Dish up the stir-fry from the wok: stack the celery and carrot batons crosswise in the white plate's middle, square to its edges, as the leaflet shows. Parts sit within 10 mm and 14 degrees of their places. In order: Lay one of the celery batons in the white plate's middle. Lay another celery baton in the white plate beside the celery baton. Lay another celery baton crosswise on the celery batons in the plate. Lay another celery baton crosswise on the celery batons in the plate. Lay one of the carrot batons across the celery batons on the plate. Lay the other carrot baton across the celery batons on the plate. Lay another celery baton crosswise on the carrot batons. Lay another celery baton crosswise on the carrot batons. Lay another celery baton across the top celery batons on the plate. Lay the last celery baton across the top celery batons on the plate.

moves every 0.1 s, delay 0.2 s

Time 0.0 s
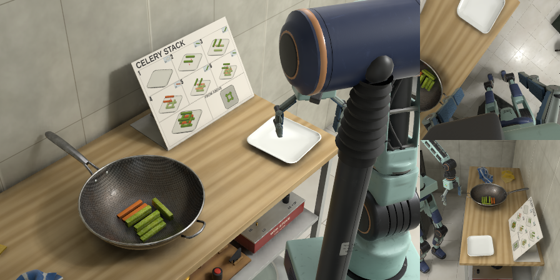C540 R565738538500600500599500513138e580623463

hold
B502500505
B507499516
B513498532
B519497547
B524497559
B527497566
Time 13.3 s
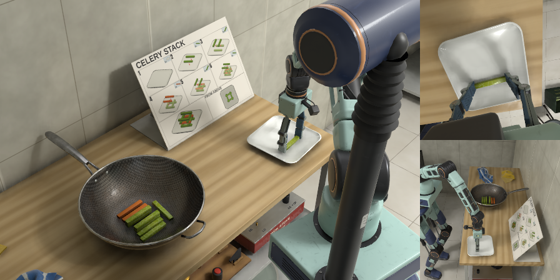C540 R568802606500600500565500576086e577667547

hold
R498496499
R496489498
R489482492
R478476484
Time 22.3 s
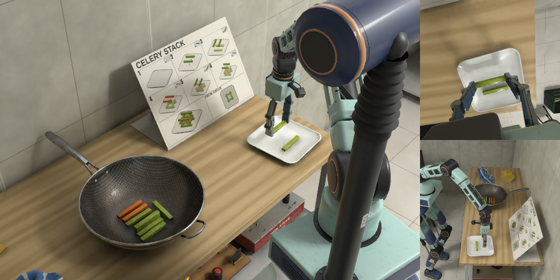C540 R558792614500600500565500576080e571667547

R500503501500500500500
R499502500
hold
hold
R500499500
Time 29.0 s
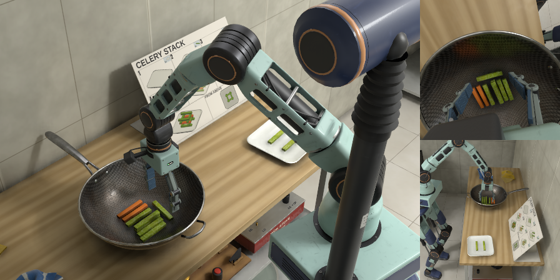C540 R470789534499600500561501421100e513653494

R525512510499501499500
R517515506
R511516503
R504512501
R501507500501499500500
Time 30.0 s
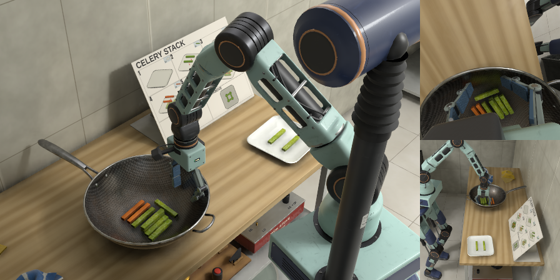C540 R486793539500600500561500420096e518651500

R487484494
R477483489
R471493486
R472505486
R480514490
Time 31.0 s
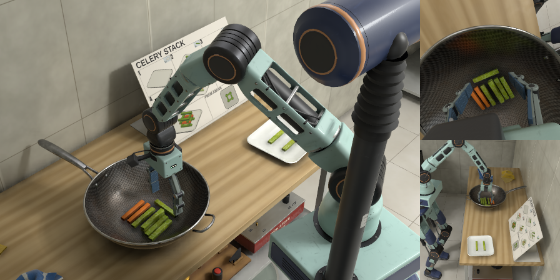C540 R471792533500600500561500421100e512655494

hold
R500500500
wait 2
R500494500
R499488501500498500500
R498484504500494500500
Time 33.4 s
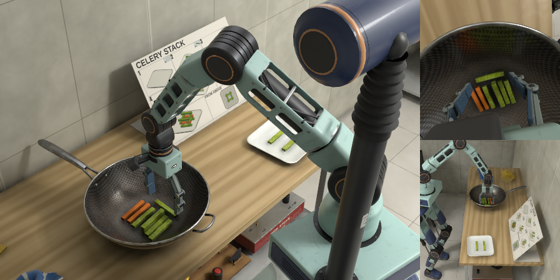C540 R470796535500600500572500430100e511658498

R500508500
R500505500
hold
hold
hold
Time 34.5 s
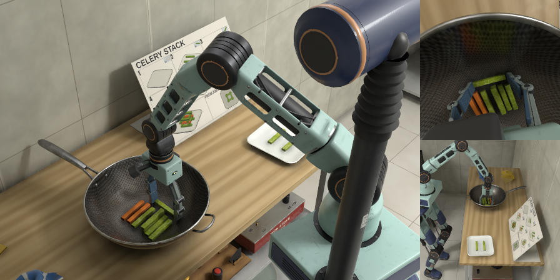C540 R470801535501600499572499430084e509661499

R500499501
R500491501
R503477503501499500497
R508464507
R514458512
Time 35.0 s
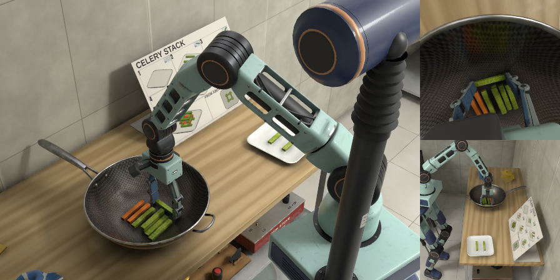C540 R470800535500600500572499430080e509660499

R521457519
R528461525
R534467530499499500500
R536474532
R538479534500499500500
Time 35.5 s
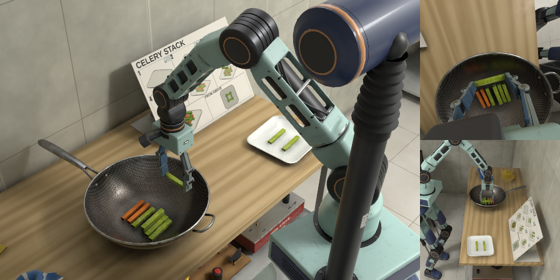C540 R480778543500600501572500431080e522646497

R540484534
R540488535500499499500
R541492536500499499500
R541494537
R542496537500499500500
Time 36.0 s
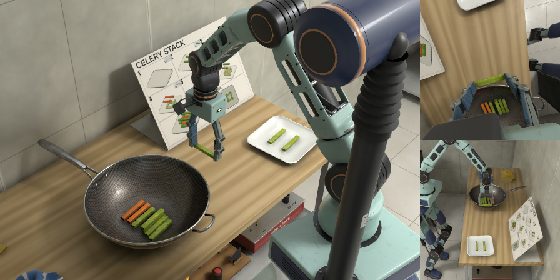C540 R501768561500600500574500432080e535640504

R542499536
R541502536
R541504537501499500500
R541507536
R541509535
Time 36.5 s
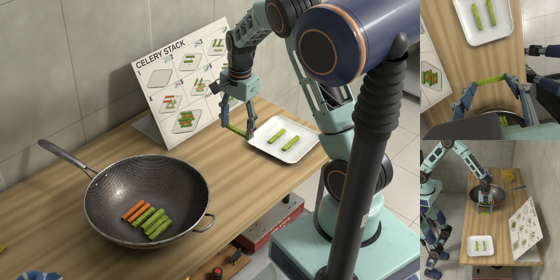C540 R524766580500600499575500433080e544641515

R541511536
R540514536500499500500
R540518535
R538521533501499500500
R534524529
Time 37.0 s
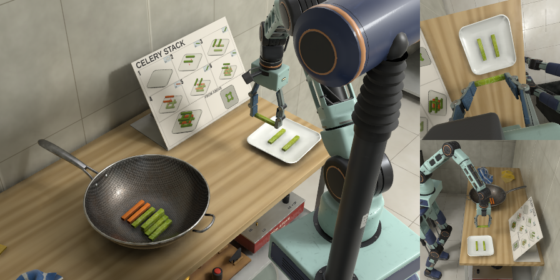C540 R547771599500600499576500435080e552649529

R528526524
R521527519
R513525512
R507520507
R503513503
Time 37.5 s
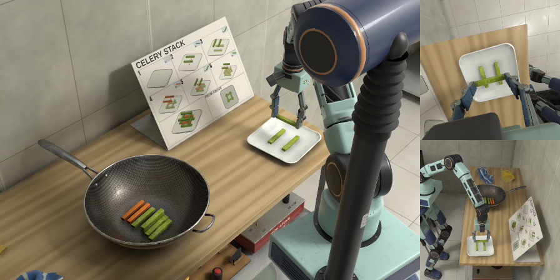C540 R565785614500600499576500435080e560663543

R500508501
R500504500
R500501500
hold
hold
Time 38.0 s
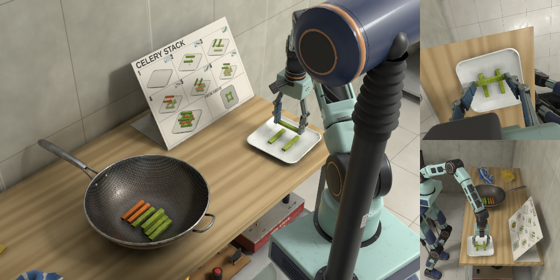C540 R567792616500600500576500435080e561668546

hold
R500503500
R500507500
R501510499
R501512499
R501511499
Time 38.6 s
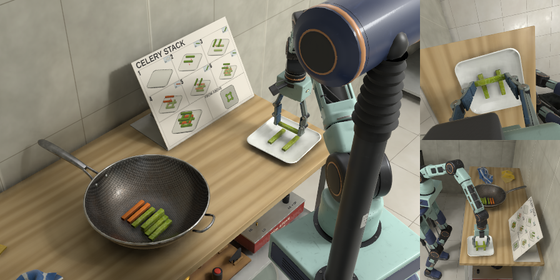C540 R567794616500600500576500435080e561669547

R500508500
R500505500
R500503500
R500502500
hold
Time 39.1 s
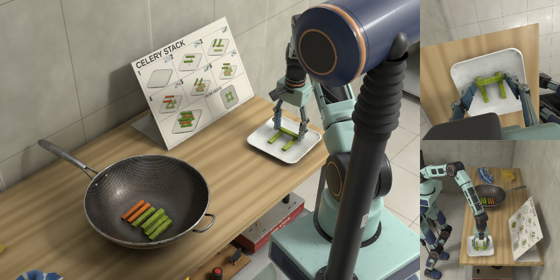C540 R567798615500600500576500435080e561672548

hold
R500502500500499500520
hold
R500502500500500500500
hold
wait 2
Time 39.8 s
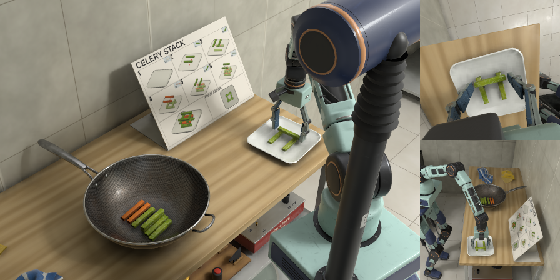C540 R567799615500600500577500436100e561672548

R499496499
R497489498
R490482492500498500500
R480478483500494500500
R470476475500490500500
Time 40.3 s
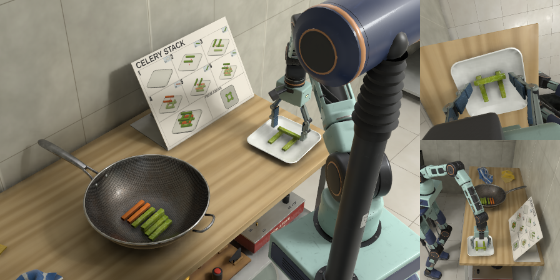C540 R567796615500600500576500436100e561670547

R464478470500487499500
R462481468500486499500
R461484467499485500500
R460486466499484500500
R460488466499483500500
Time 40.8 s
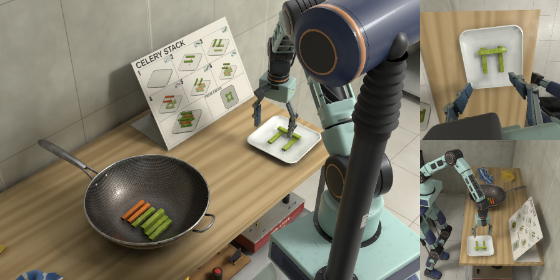C540 R550785602501600501587500451100e554656536

R460489466499482500500
R461491467499482500500
R461492467499482500500
R461493468499482500500
R461494468499482500500
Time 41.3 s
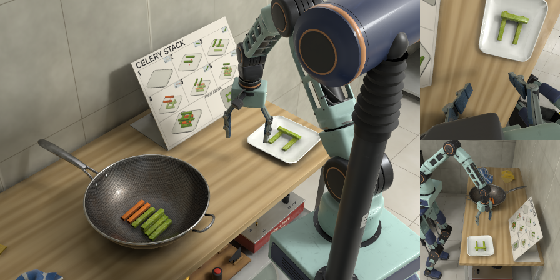C540 R528778584501600501598500482100e546647524

R462496468500482500500
R462497468500481501500
R463497468499481500500
R462498468499482500500
R460500467500482500500
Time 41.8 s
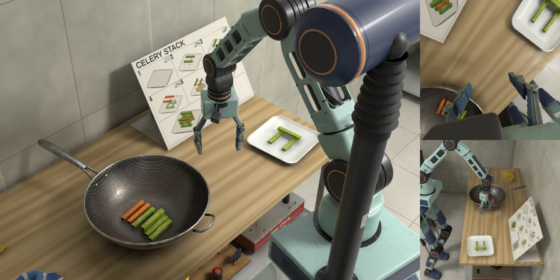C540 R507775567501600501599499517100e540643514

R460501466500482501500
R460502466499482501500
R459505466499483500500
R459508466500483500500
R460511466500484500500
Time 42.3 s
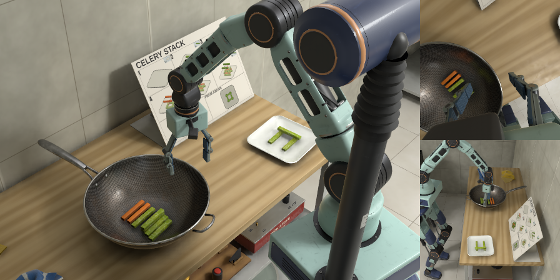C540 R485775549500600500587500549100e532644508

R462514467500486501500
R466519471500488501500
R471522476500489501500
R479524483499492500500
R487524489499495500500
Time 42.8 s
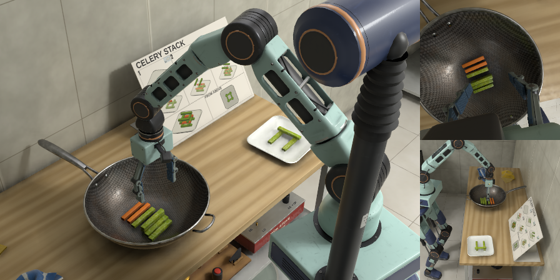C540 R463782532501600500569499572100e520651504

R493520494500497501500
R497513498
R500507500
R500503501
R500501500
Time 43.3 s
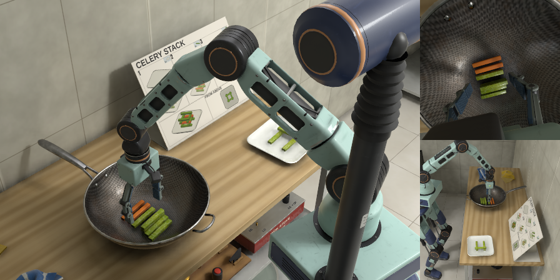C540 R456793526501600500562500578100e512660504

hold
hold
hold
R500503500
R500506500
R499510501
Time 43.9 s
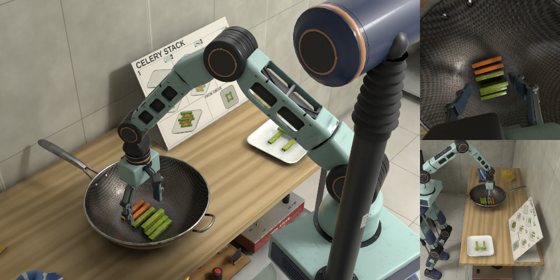C540 R456794526500600500562500578100e512660504

R499513501
R499513501
R499511500
R500507500
R500504500
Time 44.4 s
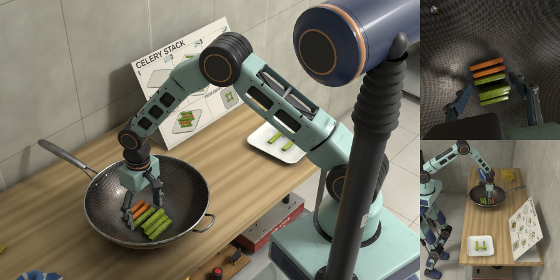C540 R456800527500600500562500578100e510664505

hold
R500501500
hold
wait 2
R500500500500500500477
hold
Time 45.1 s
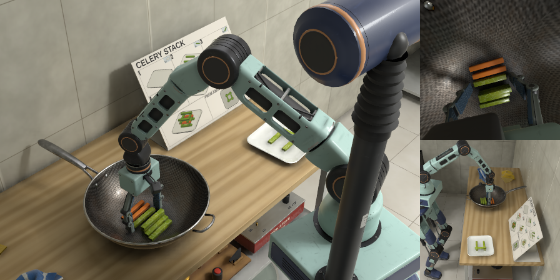C540 R456802526500600500562500578100e509665505

hold
hold
hold
hold
R500496500
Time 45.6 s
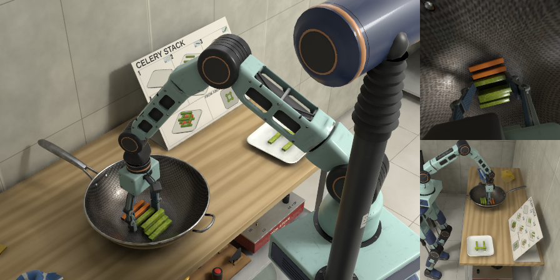C540 R456802526500600500562500578080e509665505

R501490500
R503478503500502500500
R507466506500506500500
R514460511500510500500
R522460517500513500500
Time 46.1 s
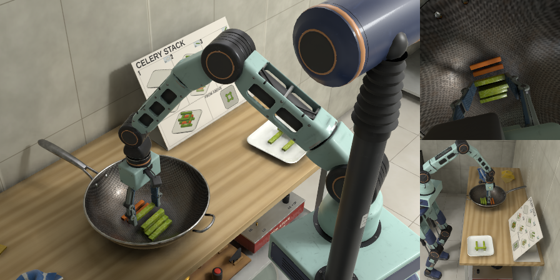C540 R457795527500600500564500577080e511662505

R529464523500515500500
R534470527500516499500
R536477529499516499500
R538483530499517499500
R539487531500518500500
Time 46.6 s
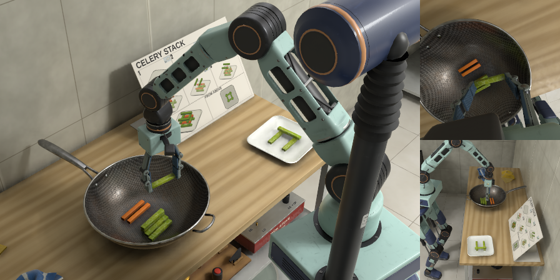C540 R471776538500600501582500557080e524647503

R539490531500518500500
R539493531500518499500
R537496530500517499500
R537499529500518499500
R537500530500518500500
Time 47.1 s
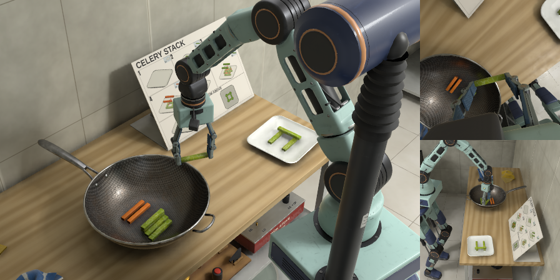C540 R493770555500600500596500526080e536640507

R537501530501518500500
R537502530501518499500
R536504529500518499500e512504516
R537506530500518500500e513506518
R539508531500518500500
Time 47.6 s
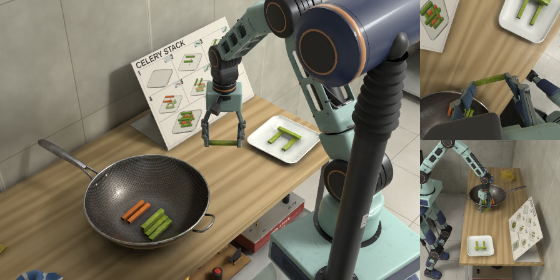C540 R514770570500600500600500492080e543640512

R539509531501518500500
R540511532501517500500
R540512532500517500500
R540515531500516499500
R538517531501515499500
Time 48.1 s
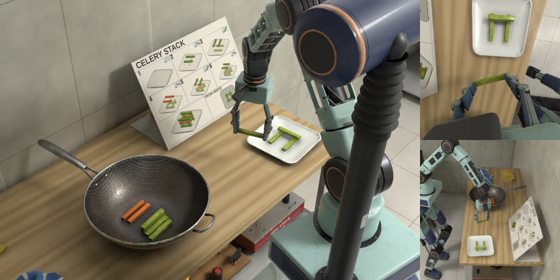C540 R535775587500600500592500460080e549645522

R534519528501513500500
R531520524501511500500
R524520519500508500500
R516519513500505500500
R510516508501503500500
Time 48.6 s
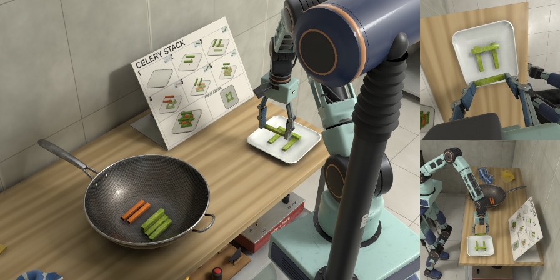C540 R555785601500600500579500438080e555655535

R504511504
R501507501
R500504500
hold
hold
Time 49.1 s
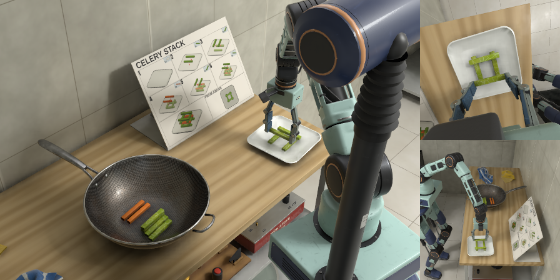C540 R558792604500600500576500435080e557661540

hold
R500503500
R500507500
R500510500
R499512500499500500500
R499511500
